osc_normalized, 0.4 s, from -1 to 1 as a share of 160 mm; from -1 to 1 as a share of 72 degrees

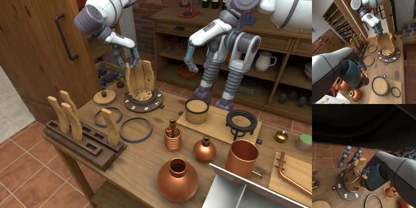R 620 -100 217, 1 1 -100, -91 41 -1, 9, tips 22 43 153, 29 72 154, 6 72 154. L 475 210 284, 0 0 -100, -87 50 0, 25, tips 21 -36 153, 30 -81 155, 6 -80 155. Base. Camera 996 644 654, -44 -63 -64, -79 61 -6

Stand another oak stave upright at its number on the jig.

[-0.002, -0.002, -0.025, 0.000, 0.000, 0.000, 1.00, 0.000, 0.000, 0.000, 0.000, 0.000, 0.000, 0.000, 0.000, 0.000, 0.000, 0.000, 0.000, 0.000, 0.000, 0.000, 0.58, 0.000, 0.000, 0.000, 0.000, 0.000, 0.000, 0.000, 0.000, 0.000, 0.000, 0.000, 0.000]
